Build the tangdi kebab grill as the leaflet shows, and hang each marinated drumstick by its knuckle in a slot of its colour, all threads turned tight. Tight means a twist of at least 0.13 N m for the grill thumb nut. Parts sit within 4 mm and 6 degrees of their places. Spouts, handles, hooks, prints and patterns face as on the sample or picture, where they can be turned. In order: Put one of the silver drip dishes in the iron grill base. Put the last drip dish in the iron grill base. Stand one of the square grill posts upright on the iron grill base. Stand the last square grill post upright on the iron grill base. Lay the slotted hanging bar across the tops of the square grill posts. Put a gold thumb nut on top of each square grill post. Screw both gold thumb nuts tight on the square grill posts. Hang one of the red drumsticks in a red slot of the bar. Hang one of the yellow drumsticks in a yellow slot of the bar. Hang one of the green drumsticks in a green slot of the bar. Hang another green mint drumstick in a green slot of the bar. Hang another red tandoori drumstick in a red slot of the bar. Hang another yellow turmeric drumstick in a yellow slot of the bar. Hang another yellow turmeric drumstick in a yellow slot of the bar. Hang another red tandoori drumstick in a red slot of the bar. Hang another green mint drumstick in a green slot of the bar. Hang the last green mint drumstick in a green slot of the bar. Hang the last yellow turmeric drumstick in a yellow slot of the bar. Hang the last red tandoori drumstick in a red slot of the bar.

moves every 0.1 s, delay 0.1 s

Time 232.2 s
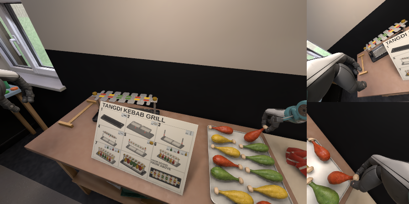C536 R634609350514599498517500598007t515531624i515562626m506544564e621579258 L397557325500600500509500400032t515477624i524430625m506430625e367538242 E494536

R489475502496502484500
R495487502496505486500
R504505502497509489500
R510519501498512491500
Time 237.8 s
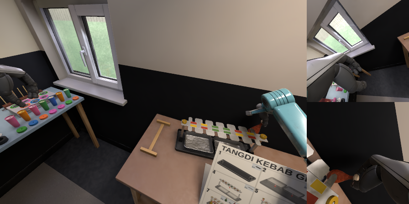C536 R635610357539591484537501593007t516531624i515562626m506545563e610584272 L397557331500600500509500400032t515477624i524430625m506430625e371549253 E494536

hold
hold
hold
hold
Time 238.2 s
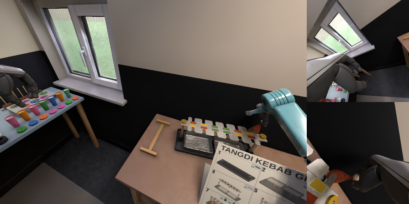C536 R635610357539591484537501593007t516531624i515562626m506545563e611584272 L397557331500600500509500400032t515477624i524430625m506430625e371549253 E494536

R505507499502503499500
R505512500503506497500
R486511505
R463504512501502499500
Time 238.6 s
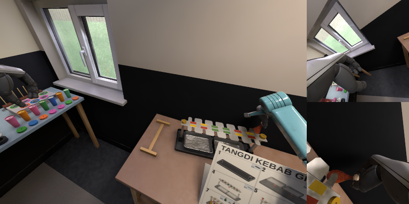C536 R635613357540590484542497591007t516531624i515562626m506545563e608586272 L397557331500600500509500400032t515477624i524430625m506430625e370549253 E494536

R449500515
R447500515
R447500515
R448500515
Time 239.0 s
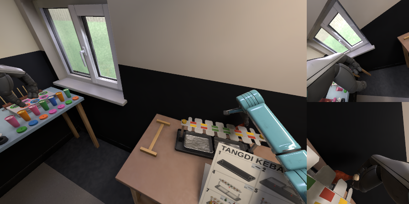C536 R613614363540590484542497591007t516531624i515562626m506545563e598589280 L397557331500600500509500400032t515477624i524430625m506430625e370549253 E494536

R447500515t502508498m500500499
R447501514
R447501514
R448500515
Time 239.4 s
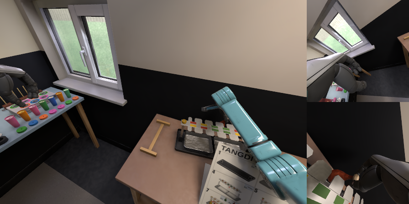C536 R591614369540590484543497590007t517531624i515562626m506545562e584590288 L397557331500600500509500400032t515477624i524430625m506430625e371549253 E494536

R448500515
R448500514
R448501514
R449501511
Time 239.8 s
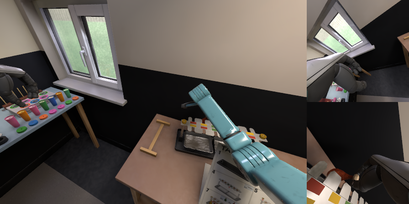C536 R570614376540590484543497590007t517531624i515562626m506545562e568587296 L397557331500600500509500400032t515477624i524430625m506430625e371549253 E494536

R457501501
R468502490t499508498i501491497
R482503483
R490503483e505511492
